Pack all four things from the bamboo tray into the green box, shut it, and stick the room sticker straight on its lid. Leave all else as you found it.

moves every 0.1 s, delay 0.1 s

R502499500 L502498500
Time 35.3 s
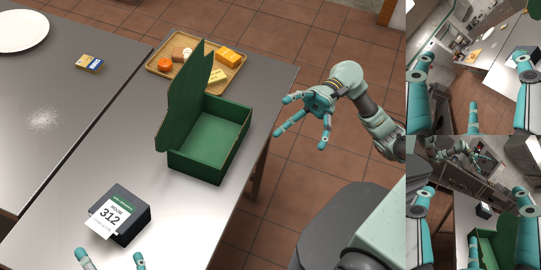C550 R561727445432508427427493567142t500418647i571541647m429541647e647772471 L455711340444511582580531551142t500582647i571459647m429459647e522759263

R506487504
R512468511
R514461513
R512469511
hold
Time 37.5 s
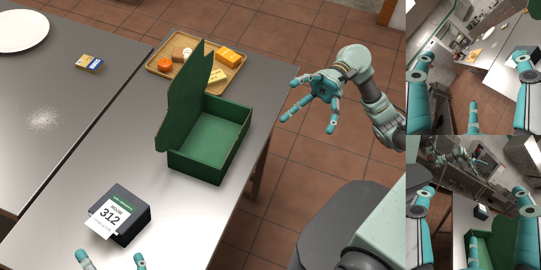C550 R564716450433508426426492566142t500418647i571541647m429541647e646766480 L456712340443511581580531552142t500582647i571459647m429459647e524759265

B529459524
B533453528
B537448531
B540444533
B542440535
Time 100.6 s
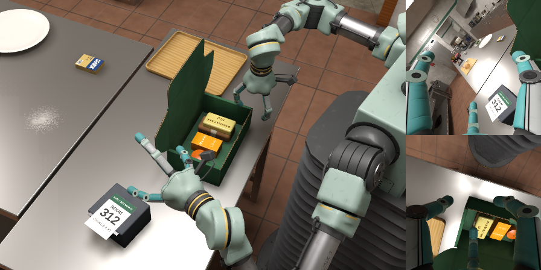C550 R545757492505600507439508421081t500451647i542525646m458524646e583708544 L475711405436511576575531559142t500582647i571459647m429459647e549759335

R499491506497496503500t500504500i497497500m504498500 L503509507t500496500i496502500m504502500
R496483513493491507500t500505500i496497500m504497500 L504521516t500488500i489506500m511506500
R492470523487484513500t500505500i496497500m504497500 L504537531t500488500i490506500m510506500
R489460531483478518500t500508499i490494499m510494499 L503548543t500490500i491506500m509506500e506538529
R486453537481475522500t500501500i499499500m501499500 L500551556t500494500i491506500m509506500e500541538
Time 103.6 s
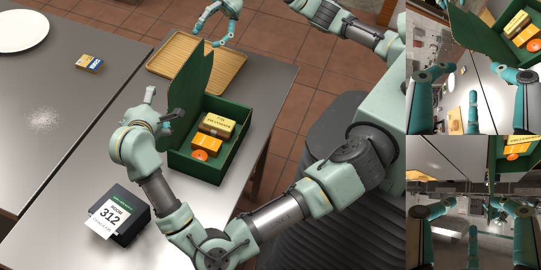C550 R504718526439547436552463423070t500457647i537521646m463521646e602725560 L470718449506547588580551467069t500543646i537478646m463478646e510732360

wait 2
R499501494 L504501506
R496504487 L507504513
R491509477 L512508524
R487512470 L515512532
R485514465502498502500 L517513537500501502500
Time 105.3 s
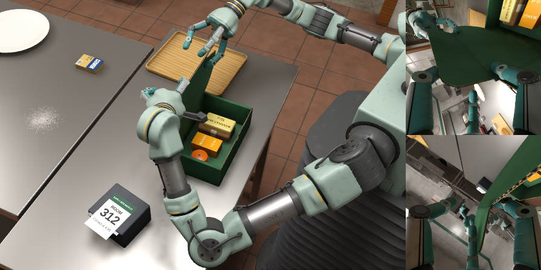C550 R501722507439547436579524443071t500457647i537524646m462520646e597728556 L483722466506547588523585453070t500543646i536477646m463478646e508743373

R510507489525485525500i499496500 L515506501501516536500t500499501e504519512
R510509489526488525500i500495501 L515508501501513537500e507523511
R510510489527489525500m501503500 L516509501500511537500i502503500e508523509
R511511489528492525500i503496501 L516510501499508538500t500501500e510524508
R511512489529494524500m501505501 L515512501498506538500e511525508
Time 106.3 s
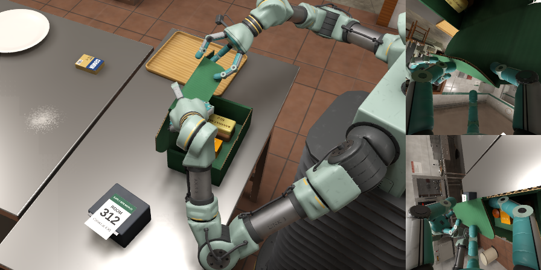C550 R508727503426547452556583495069t500457647i537519647m462522647e605732561 L491727463485547587443568454071t500543647i538479647m463478646e514757376

R520478554498498489500i504501500 L476477451493503492500t500499500e494456461
R509481553495500480500m502503499 L470480460488501483500i500500501e486442469
R497488546493501473500i501502500m502502499 L465487472485499476500i498499500e481437483
R485498537492502468500i498502500m502499499 L463498486482498472500e477440501
R478505528491503466500i496502500m500496500 L463505496481496470500i498499500e475448518
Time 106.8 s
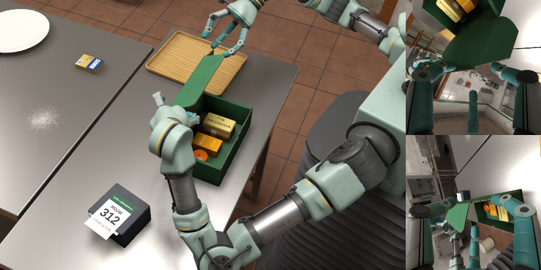C550 R512723522440561448574567493073t500457647i541521647m463526647e609718566 L479722448498561580454570445070t500543647i539479647m463478646e510737363

R479507521492503469500 L469508501482497473500
R483506515494502475500 L476507502486497479500
R490503510496502484500 L486504502491498487500
hold
hold
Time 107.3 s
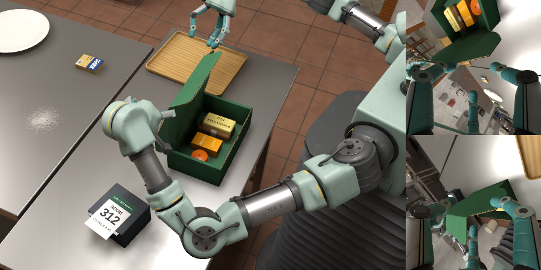C550 R505726528459572444590541487070t500457647i538522647m463522647e597707558 L470725448514572568475569432070t500543647i538479647m463478646e504726370

hold
hold
hold
R501505496 L503505503
R501511492 L505512506499500499500
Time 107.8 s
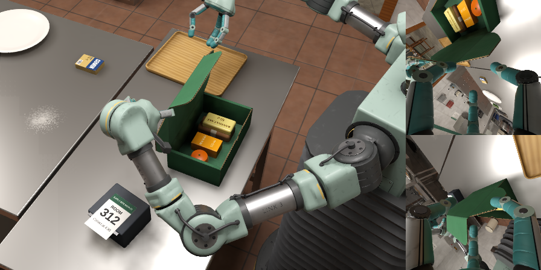C550 R505726529460573444591540486070t500457647i538522647m463522647e596706557 L470725448514572568476569432070t500543647i538479647m463478646e504725370

R501520487498503498500 L508521510499498497500
R501526486496507496500 L509525511499494493500
R503525489492514490500 L509523507498487487500
R506520493488520486500 L509518501497480481500
R511514495485524482500 L511513496497476477500
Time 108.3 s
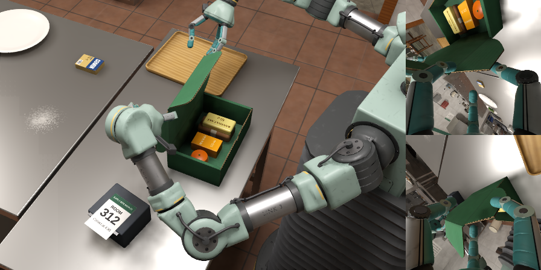C550 R505734524459572444591534477070t500457647i538522647m463522647e596711558 L472733451515572568486569429070t500543647i538479647m463478646e505730370

R515511494482526480500 L514511494497474474500
R516510492481526480500 L518510495498473473500e511504479
R516511489479526481500m500499500 L520511497500474472500
R515511485477526482500 L521511500502474471500t500501500i499500500
R513511483476525483500m500497499 L521510503504476471500i498500499
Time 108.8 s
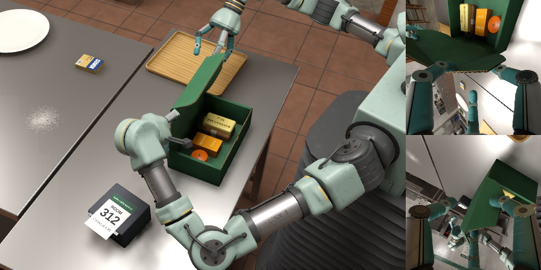C550 R509738522458569441583503444070t500457647i538519647m462524647e601718561 L477738449515569571533564430070t500542647i539479647m463478646e508730362

R511508481474523485500i499503499 L521507506506478471500t500502500
R509503482474520487500i499504499m500496499 L520502506508480473500i498499499
R507491493481515490500i499505500e504520498 L510490501505486480500i498499500
R504479507489510491500m501497500e498496500 L498479493501490487500
R499476520495510486500i500506501e489475499 L485476489493491487500t500502500
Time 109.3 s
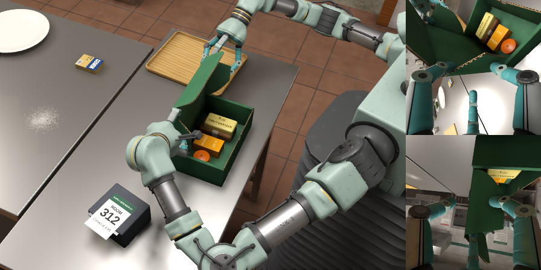C550 R512740516453559434563470428070t500457647i538520646m462521646e606731562 L483739451518558579569550448069t500543646i537479646m463478646e514732353

R492481527496512478500 L475482489486488483500
R485492528494516472500 L470492494482484477500i499500500
R480500527493518469500i499502500m501500500 L467500499481482475500i501500500
R480504522493517473500m500502500 L470504501484483477500t500499500
R484504517495514478500i500498500 L477504502487486482500
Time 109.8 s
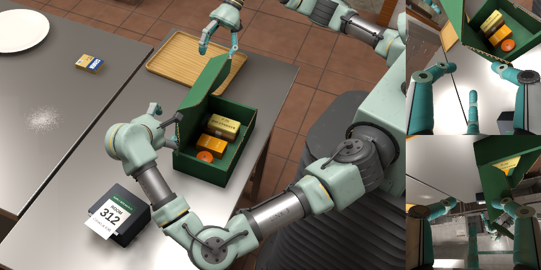C550 R508736526460567437538449422070t500457647i537525647m463520646e600720560 L473735448520567571586522455070t500545646i537478646m463478646e508725360

R491502511497510486500i501497500 L486502501492490489500
hold
hold
hold
L502499500500500500500
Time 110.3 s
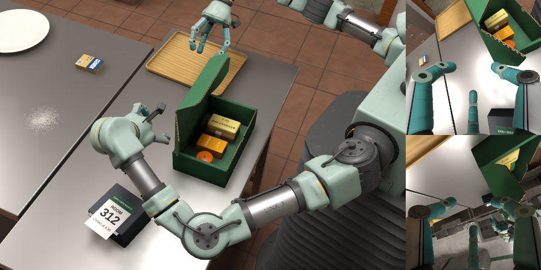C550 R504737529465571439520442421070t500457647i538522647m463521646e593713555 L468736448522571567593507463070t500544646i537478646m463478646e505723366

hold
hold
R505499494 L508499501
R509499488 L515499503
R514501480 L525500504
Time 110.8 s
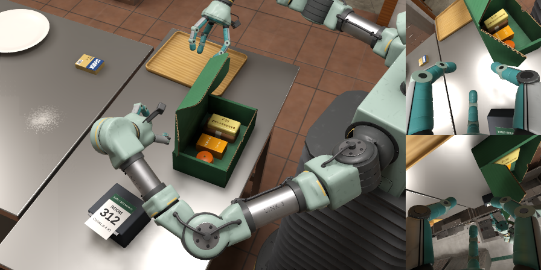C550 R504737529465571439520442421070t500457647i538522647m463521646e593713555 L469737448522571567593506463070t500544646i537478646m463478646e505723366

R518501472 L532500507
R517502466 L536502511
R514503462 L537502516
R515505462500499502500 L538505515501500501500
R519509463501499503500 L540509511502500503500
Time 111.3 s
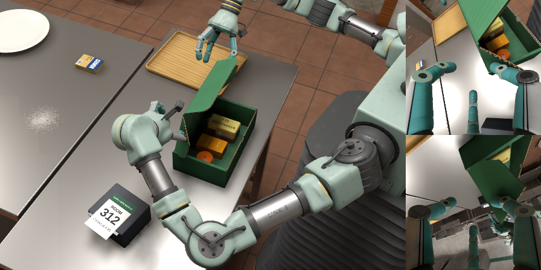C550 R510738517464571439520442421069t500457647i537519646m463521646e597720558 L481738452522571567593507463069t500542646i537478646m463478646e508724361

R528515468503500508500 L542515501503500507500t500501501
R536520473505500511500 L545520492505500511500t500502501
R541526478505500513500i501502500e536544514 L544525486505500513500
R541531481505500512500 L542531484505500512500
R537537484504500510500i501502500 L537536486504501510500
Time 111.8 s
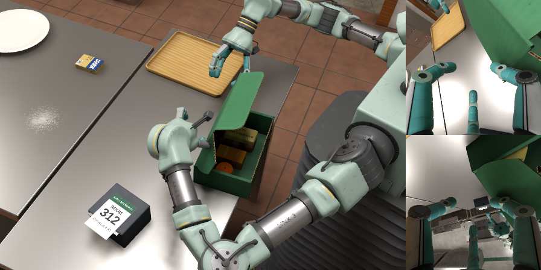C550 R520745507457570442527449418069t500457647i536521646m463521646e605729562 L495744451514569571592518464070t500543647i537478646m463478646e514724350

R532539486503500507500i502502500 L532539487504501507500
R525537489 L525536490t500501500
R519531492 L519529492
R512520496500500501500 L512518495
Ri500499500 Lt500499499
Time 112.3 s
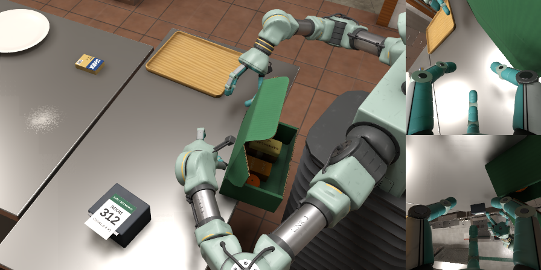C550 R530758503452568445530454417070t500457647i538523646m463521646e617743564 L505758447509567573589527464070t500544647i537478646m463478646e523716338

hold
L502500500t500499500
R501499500
hold
R501499500500500501500t500498500i501501500m498501500 L500499499500499501500t500502500i502499500m498499500
R505500502501498503500 L498498496500497501500
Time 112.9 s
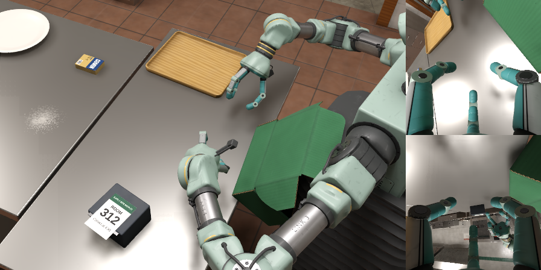C550 R531760502451568444530454417070t500457647i538522646m463521646e618745564 L506760446509567573589527464069t500543647i537478646m463478646e524715337

R509501504503495507500 L495497492501495502500t500502500
R515503506505491511500 L492496487502492503500
R519504507507487516500 L490495482504490503500
R520504508508485518500 L488495478505487505500
R520505508509483520500 L487495475505486505500
